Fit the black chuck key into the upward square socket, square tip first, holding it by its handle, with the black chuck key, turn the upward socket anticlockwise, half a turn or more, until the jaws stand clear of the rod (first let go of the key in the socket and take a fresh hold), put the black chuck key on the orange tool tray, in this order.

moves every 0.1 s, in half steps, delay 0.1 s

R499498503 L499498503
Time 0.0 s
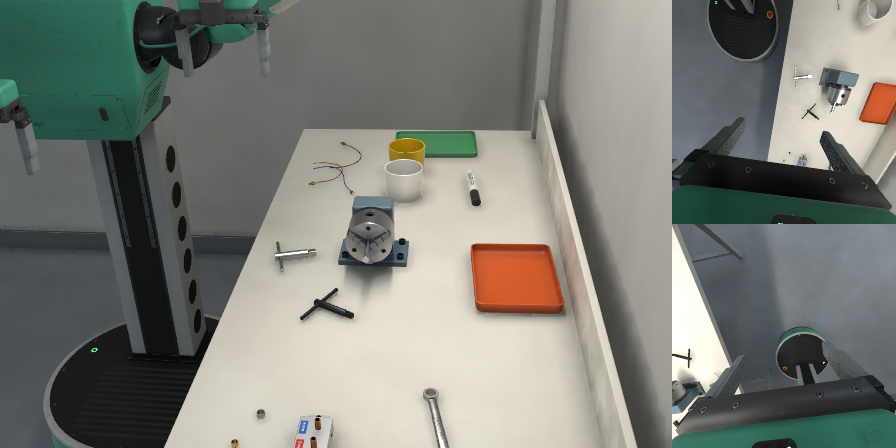C529 R368617505500600500401500514110e286567549 L452598541500600501599500487110e508554614

L502510499500512500500
L509530495502528499500
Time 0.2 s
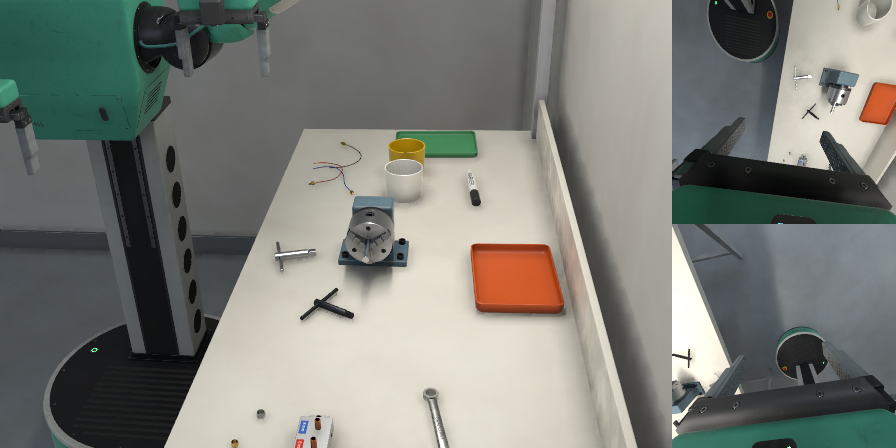C529 R368617505500600500401500514110e286567549 L452598541500600501599500486110e509554614

L520560491508550497500
L529586485514572493500
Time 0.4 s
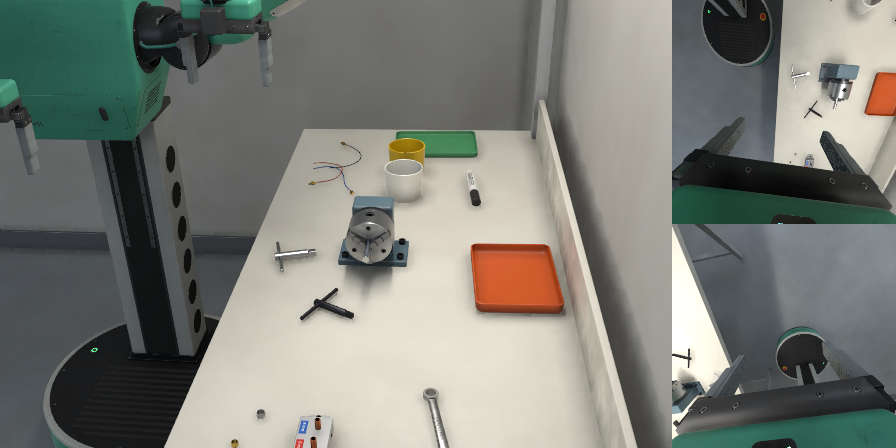C529 R368617505500600500401500514110e286567549 L454604540501600503594500467110e511559610

L534602481517582489500
L535604481518580485500
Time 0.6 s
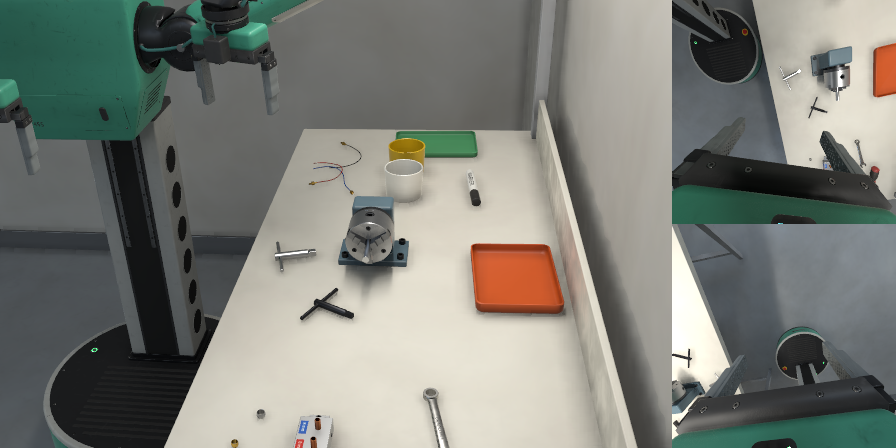C529 R368617505500600500401500514110e286567549 L457613538505600508584500446110e512561608

R495498504 L535606481517578481500
L535604481513576478500
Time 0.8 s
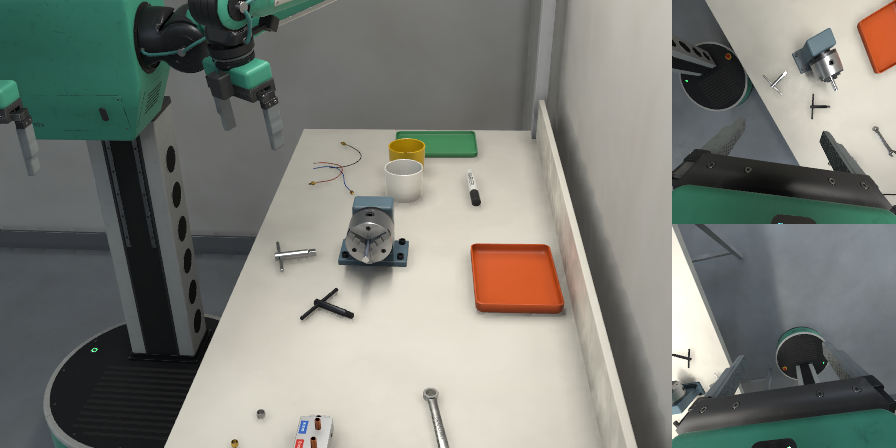C529 R368618505500600500401500514110e286567549 L461625536514598512564500423110e512564603

L537602478511574472500
L536602476508572469500
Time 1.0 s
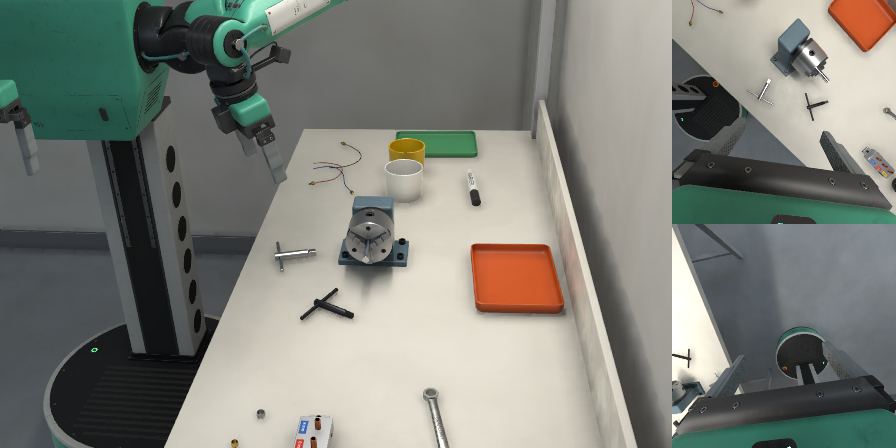C529 R368617505500600500401500514110e286567549 L465636533525596511540500409110e511565598

L535604474505572468500
L535604472500572466500
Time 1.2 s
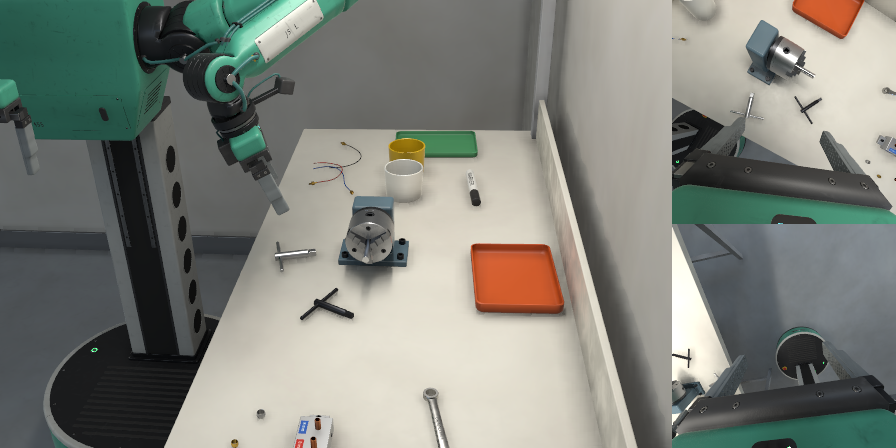C529 R368617505500600500401500514110e286567549 L470651530541591504508501400110e507564589

L532602471496572465500
L529600470491572463500e479522437
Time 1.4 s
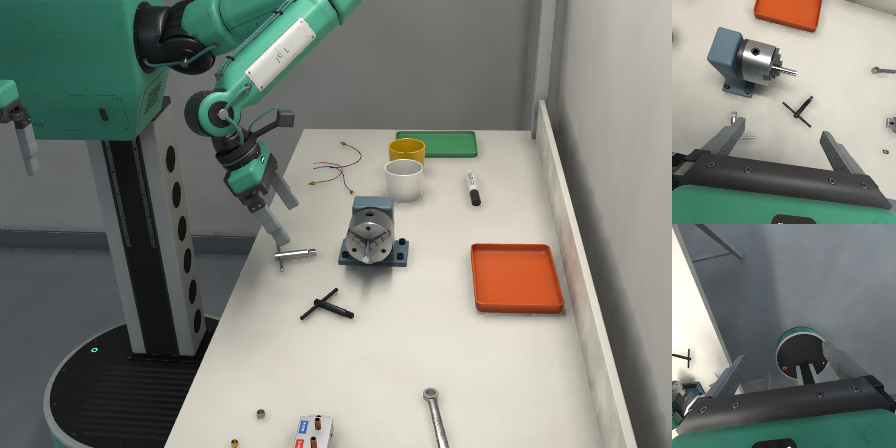C529 R368618505500600500401500514110e286567549 L473659527550587494488500401110e506564586

L523588475488564468500
R499498503 L514568480487550477500
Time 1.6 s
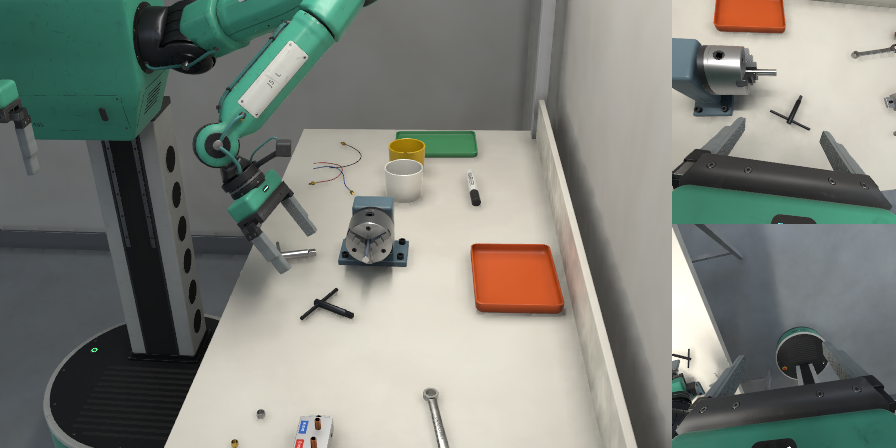C529 R368617505500600500401500514110e286567549 L476670524557579478462501407110e503566579

L506542487488534485500
L502522493492520490500
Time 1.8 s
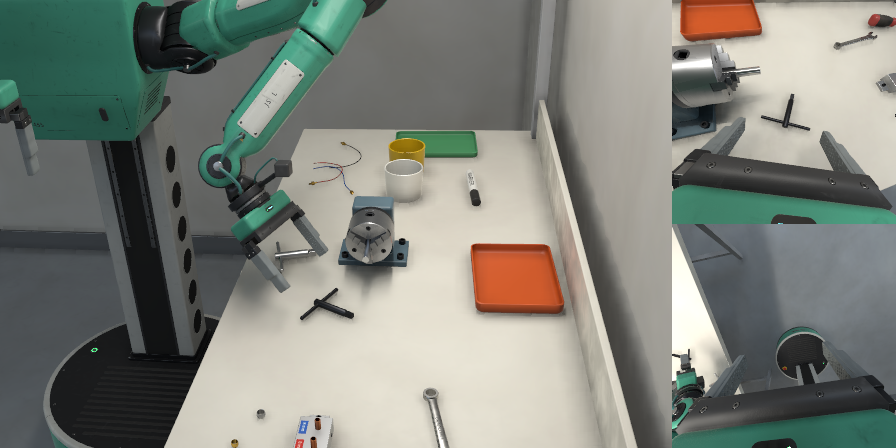C529 R368617505500600500401500514110e286567549 L478677522558574465448501415110e502569575

L501510497496510495500
L500502500497504499500
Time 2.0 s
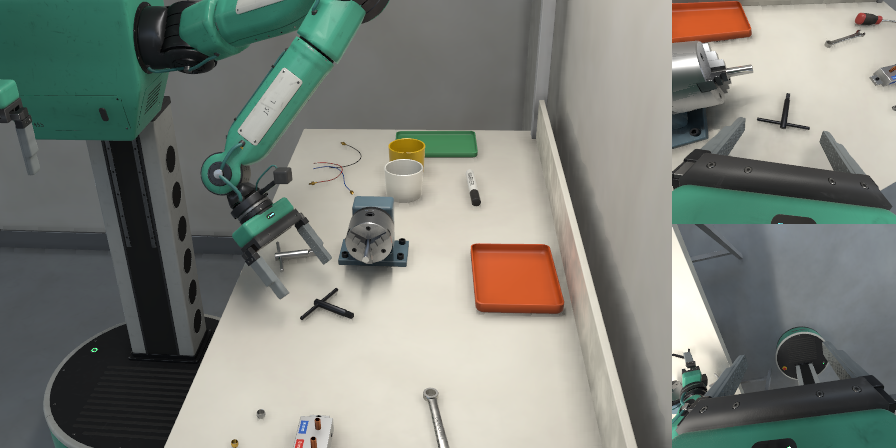C529 R368617505500600500401500514110e286567549 L478679521558571460442501418110e501571572

hold
L499498503
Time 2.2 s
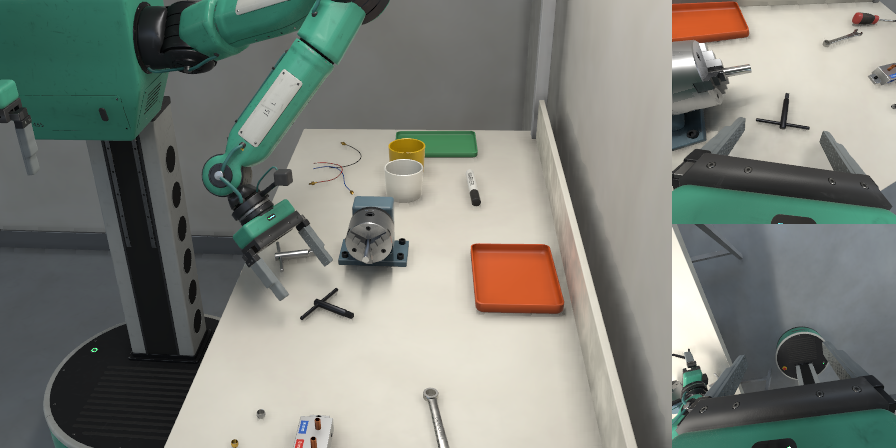C529 R368617505500600500401500514110e286567549 L478680521558571459442500419110e502571572

hold
hold
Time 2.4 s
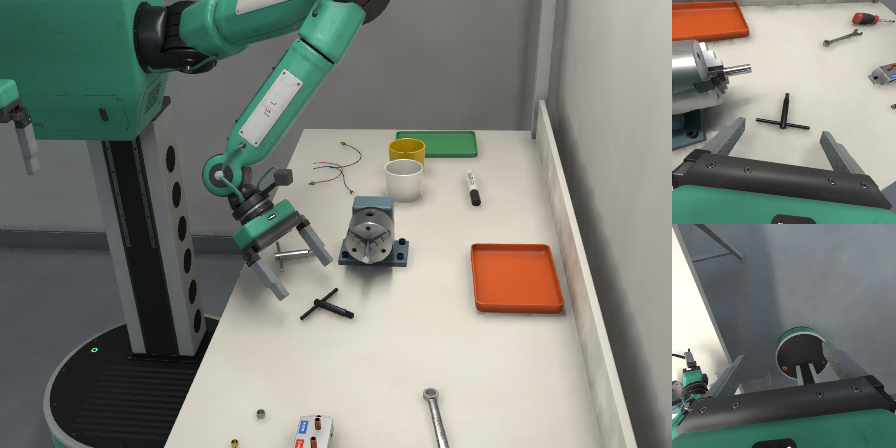C529 R368617505500600500401500514110e286567549 L478680521557571459442500418110e502571572

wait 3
L497494503
hold
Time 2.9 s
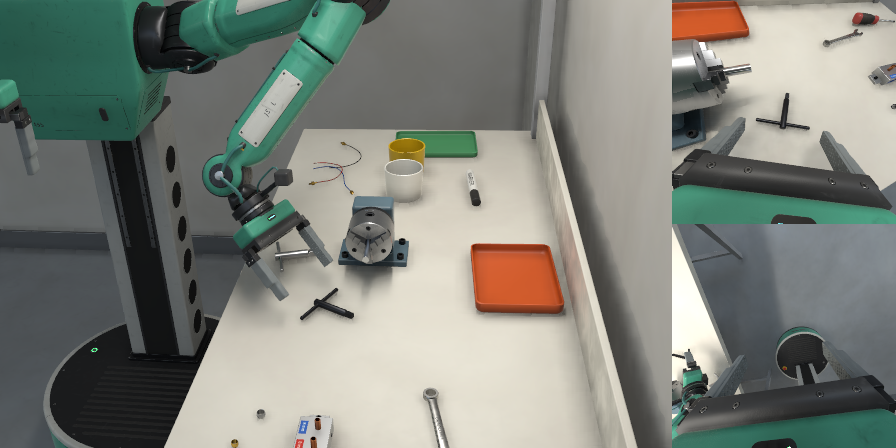C529 R368617505500600500401500514110e286567549 L478680521557571459442500418110e502571572

hold
L501498502
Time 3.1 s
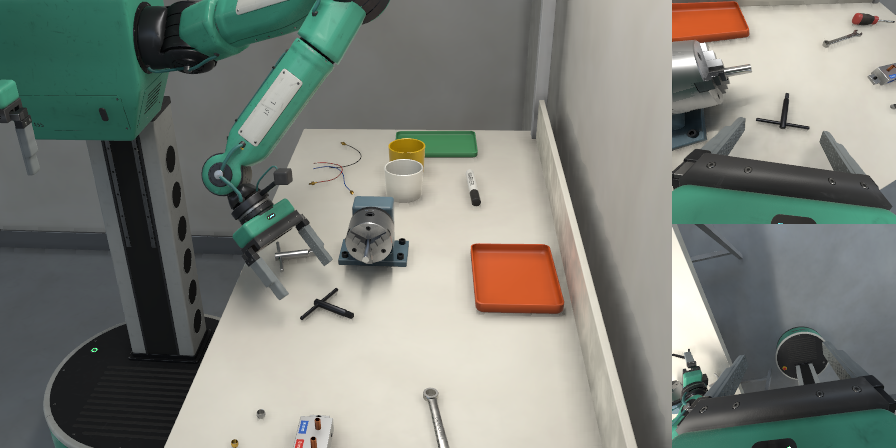C529 R368617505500600500401500514110e286567549 L478679521557571459442500418110e502571572

L506506498
L514516493
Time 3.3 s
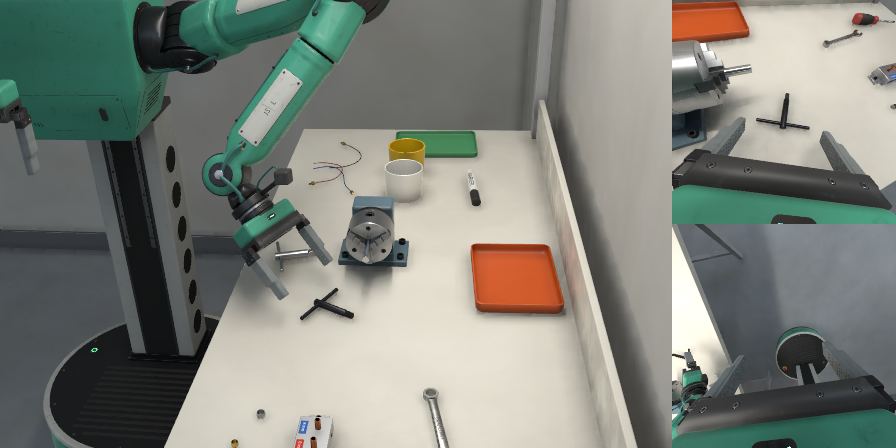C529 R368617505500600500401500514110e286567549 L478680521557571459442500418110e502571572

L520526486500502500500
L524530483
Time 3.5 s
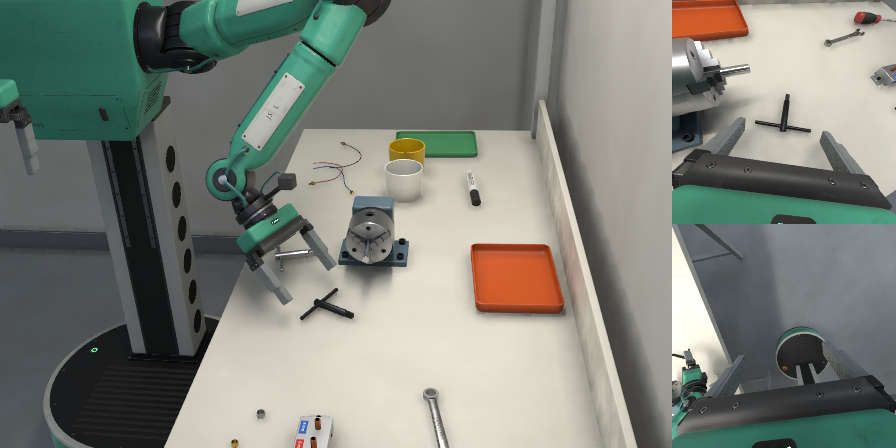C529 R368617505500600500401500514110e286567549 L480682520557571459442500418110e502572572

L519526489
L511520494
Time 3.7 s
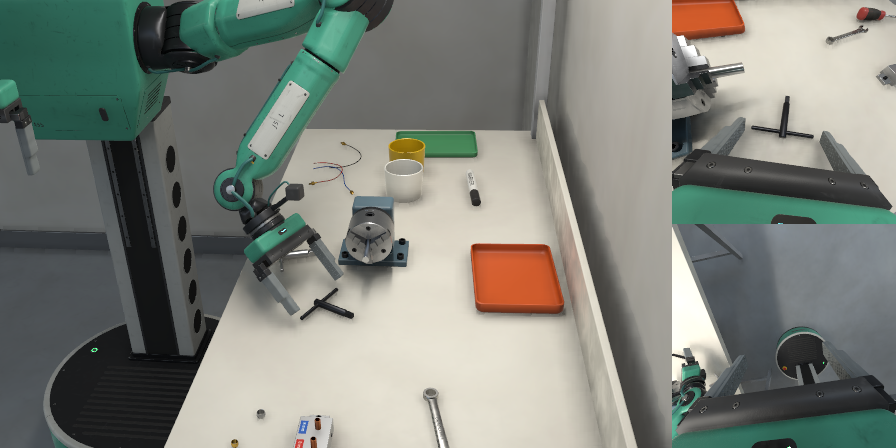C529 R368617505500600500401500514110e286567549 L483686518557571459442500419110e502574571

L504514499
L500506500
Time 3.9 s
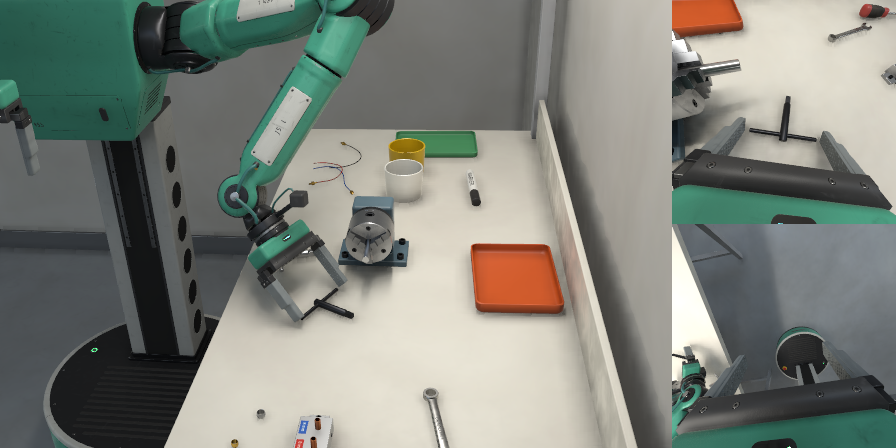C529 R368617505500600500401500514110e286567549 L484688517557571459441500419110e502576570

hold
L499498503
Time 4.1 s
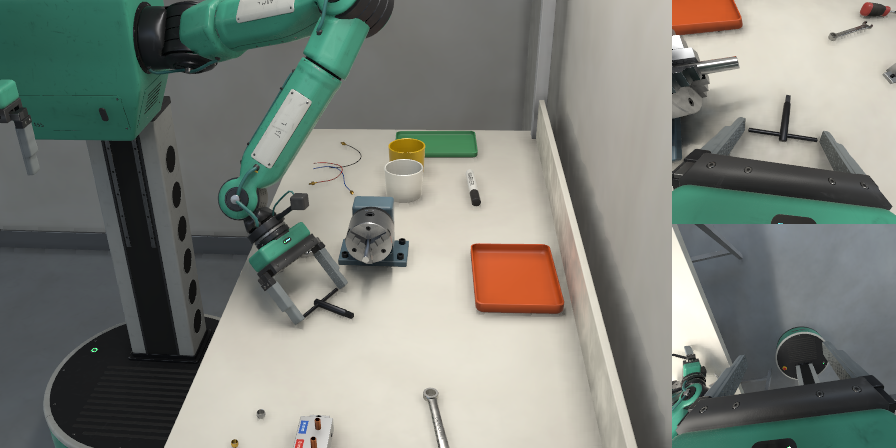C529 R368617505500600500401500514110e286567549 L484689517557571459441500419110e502576570

L499498503500500500460
L499498503500500500460
L499498503500500500460
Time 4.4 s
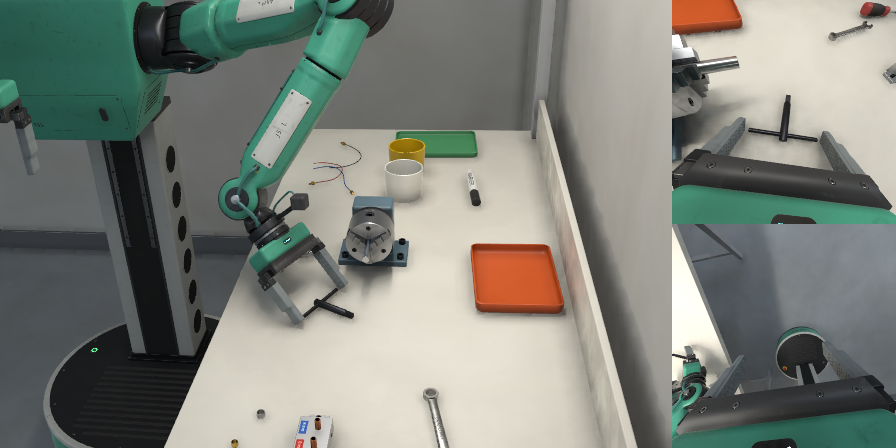C529 R368617505500600500401500514110e286567549 L484689517557571459441500419100e502576570

L499496503499500498490
L499496503499500498490
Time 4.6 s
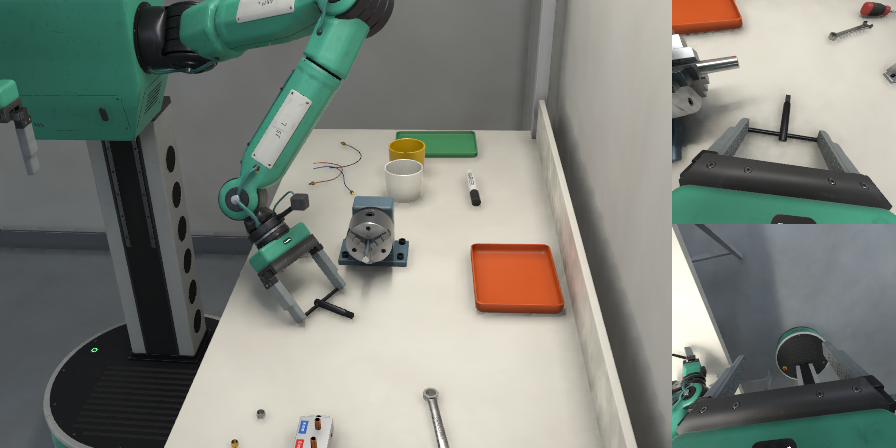C529 R368617505500600500401500514110e286567549 L484689517557571459441500419099e502576570

L498496501500500500490
hold
